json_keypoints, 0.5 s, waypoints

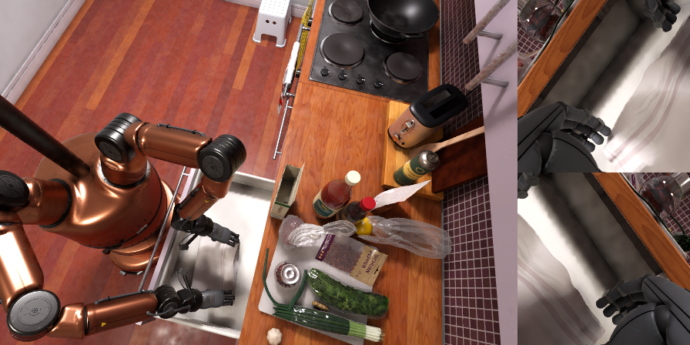R 535 193 769, 12 20 -97, 50 83 23, 45, tips 13 11 105, 18 68 105, 4 68 105, -11 68 102. L 387 292 767, 13 12 -98, -73 -66 -18, 45, tips 13 -10 105, 17 -68 105, 3 -68 105, -11 -68 102. Camera 549 261 1833, -29 24 -93, 52 85 6
{"right": {"points": [520.4, 169.3, 885.3, 518.6, 166.5, 761.0, 551.3, 220.2, 776.2], "thumb": [12.8, 10.6, 104.5], "index": [17.9, 67.9, 105.1], "middle": [3.6, 67.8, 105.1], "ring": [-10.6, 67.9, 102.4]}, "left": {"points": [371.2, 277.3, 885.0, 363.2, 270.2, 761.1, 411.0, 312.9, 772.7], "thumb": [12.6, -10.4, 104.6], "index": [17.2, -68.2, 105.4], "middle": [3.1, -68.1, 104.9], "ring": [-10.6, -68.0, 102.0]}}

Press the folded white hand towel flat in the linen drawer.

{"right": {"points": [525.7, 177.8, 909.9, 518.9, 167.3, 786.3, 552.8, 221.4, 796.7], "thumb": [12.8, 10.7, 104.5], "index": [17.8, 68.3, 105.7], "middle": [3.7, 68.0, 105.0]}, "left": {"points": [376.9, 284.5, 911.3, 363.1, 272.5, 788.4, 411.2, 314.8, 795.8], "thumb": [12.6, -10.1, 104.8], "index": [17.7, -68.1, 105.4], "middle": [3.2, -68.1, 104.8], "ring": [-10.5, -67.7, 101.7]}}
